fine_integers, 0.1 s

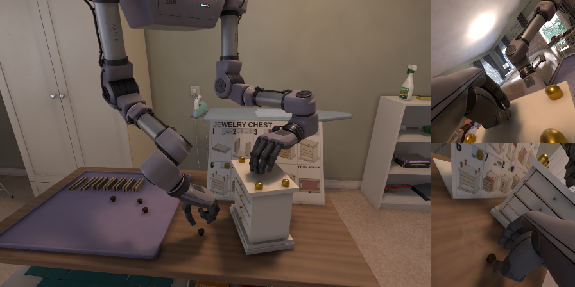R 249 -130 875, 0 0 -100, 34 94 0, 29, tips 15 25 124, 22 69 125, 5 69 125, -11 40 66, -27 37 60. L 347 1 1029, -3 -58 -81, 5 81 -58, 0, tips 16 -41 123, 21 -56 125, 5 -56 125, -12 -56 122, -30 -58 110. Base. Camera 716 -491 1329, -69 63 -35, 68 73 -2
24930,-12960,87507,-5335,-30926,-31,2932,1532,2457,12390,2245,6892,12494,500,6886,12522,-1129,3994,6628,-2701,3748,5955,34656,106,102863,-905,-29728,9572,26,1562,-4067,12313,2123,-5613,12523,500,-5573,12483,-1155,-5591,12192,-3027,-5759,10969,0,0,0

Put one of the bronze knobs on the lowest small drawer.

24835,-12992,85907,-5336,-30917,-37,2966,1591,2362,12434,2248,6836,12545,500,6907,12529,-1129,3995,6695,-2707,3771,6002,34545,241,102029,-876,-29781,9416,3347,861,-707,12621,2106,-5617,12477,500,-5589,12492,-1109,-5589,12192,-3031,-5754,10971,-3,-1,1
